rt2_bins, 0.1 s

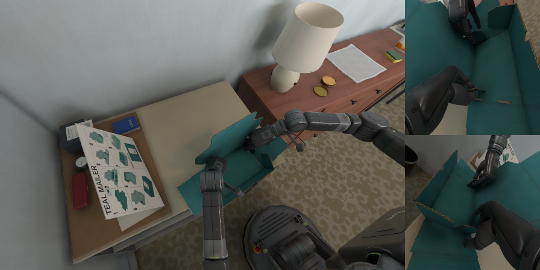R 525 115 861, 19 4 -98, 9 99 6, 42, tips 15 8 124, 15 86 126, 6 43 74, -10 40 66, -21 39 60. L 501 325 844, 11 6 -99, -59 80 -1, 0, tips 15 -40 124, 17 -51 125, 6 -45 63, -10 -42 56, -22 -42 51. Base. Camera 309 523 1629, 43 -25 -87, -46 -89 4

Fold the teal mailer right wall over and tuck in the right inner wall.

0 123 127 140 131 129 110 145 128 128 128 128 128 128 128 128 128 128 128 128 128 128 128 128 128 128 128 128 128 255 128 128 128 128 128 128 128 128 128 128 128 128 128 128 128 128 128 128
